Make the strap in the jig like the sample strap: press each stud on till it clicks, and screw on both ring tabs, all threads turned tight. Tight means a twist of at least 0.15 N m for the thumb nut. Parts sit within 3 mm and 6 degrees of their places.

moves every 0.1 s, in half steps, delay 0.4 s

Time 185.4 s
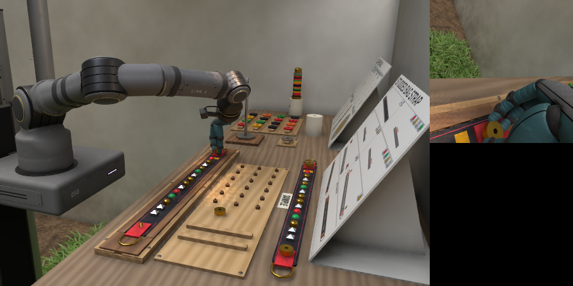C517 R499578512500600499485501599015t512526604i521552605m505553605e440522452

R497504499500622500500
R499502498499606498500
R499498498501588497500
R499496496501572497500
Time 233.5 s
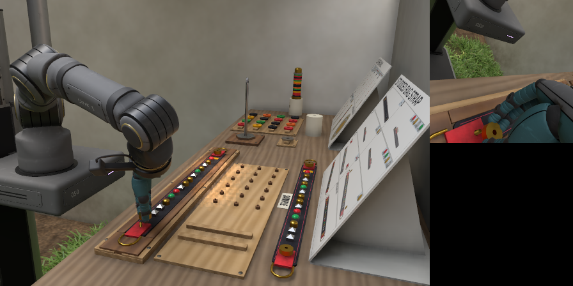C517 R465575408500600500480500598015t512524605i520551605m506552605e416517434

hold
R500506500
hold
Rt504518494m499492497
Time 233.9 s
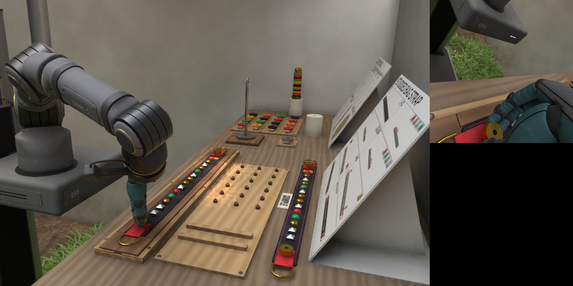C517 R464577407500600500481500598015t512524605i520551605m506552605e415517433

R500500500
R500500500500504500500t504519494
R500500500500540500500t504520493m499491496
R502500499500584500500i498489496
R502500499500618500500
R502500499500632500500
R500500500500638500500
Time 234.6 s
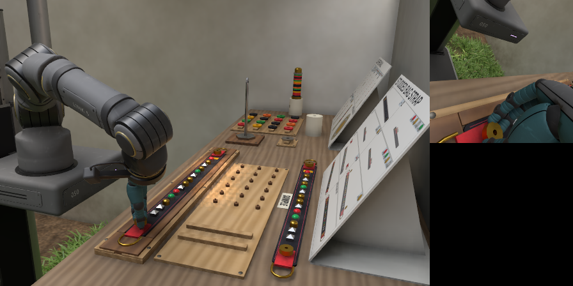C517 R464578407500600500481500598015t512524605i520551605m506552605e415517433

R500500500502638499500
R497500499502638499500
R497500499502638499500
R498500501500638500500
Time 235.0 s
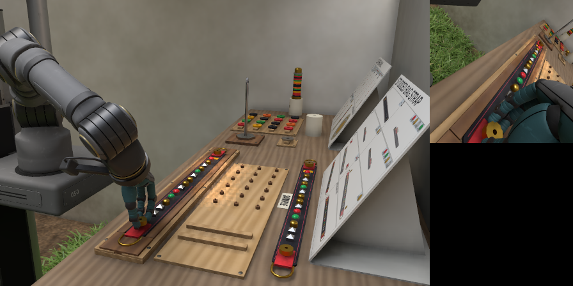C517 R464578407500600499536500593015t513524605i520551605m505552605e404508434

R498500501500638500500
R498500501500626500500
R498502501500614500500
R498502501498600501500
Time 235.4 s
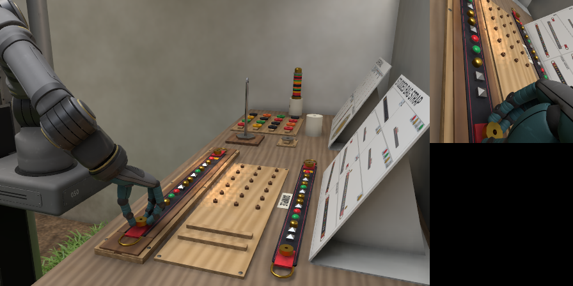C517 R464578407500600500592500538015t513524605i520551605m505552605e394494444

R498502501498582501500
R498500501500566500500
R500502500500554500500
R501502502500550500500e546498552
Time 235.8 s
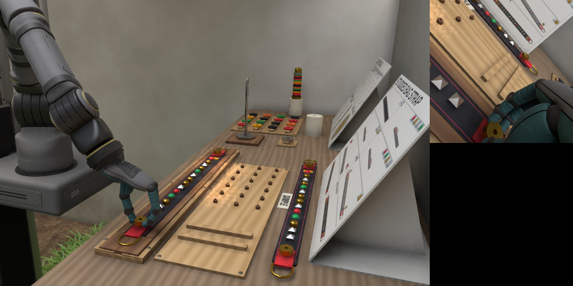C517 R464578408500600501593501464014t513525604i521552605m505552605e396484459

R501502502498550501500
R501502502500558500500e556508556
R501502502501568502500
R500500500499576503500e570524564
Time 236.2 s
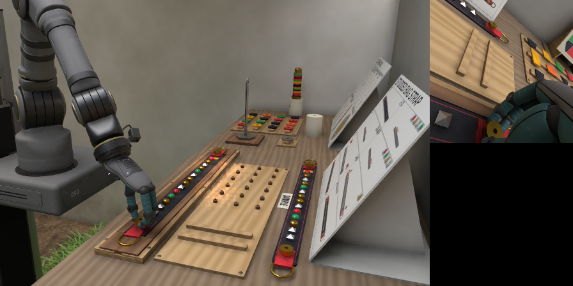C517 R464578407500600501570501428014t513525604i521552605m505552605e404482470

R500500500497588503500
R500500500497606503500
R500500500498624501500
R503500501498634501500
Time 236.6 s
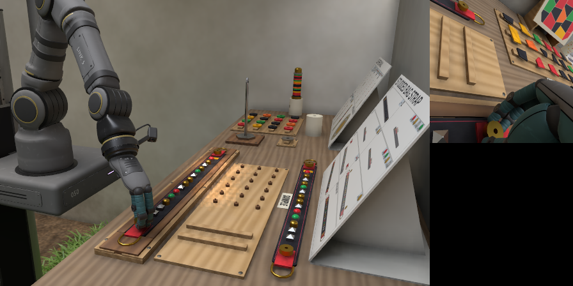C517 R464578408501600502543501410014t513525604i521552605m505553605e413482479

R503500501499636503500
R503500501499636503500
R503502501501636502500
R503502501501636502500
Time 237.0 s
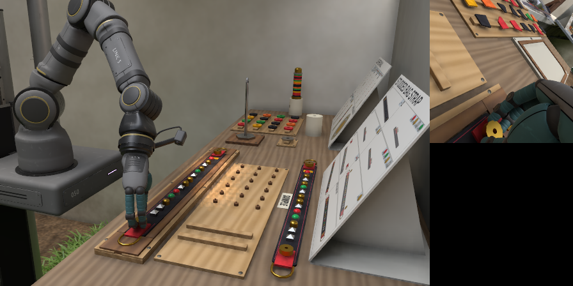C517 R464578408500600501486501401015t514525604i521552605m505552605e427490489

R503502501501636502500
R502502499502636499500
R500502500502620499500
R500500500503578501500
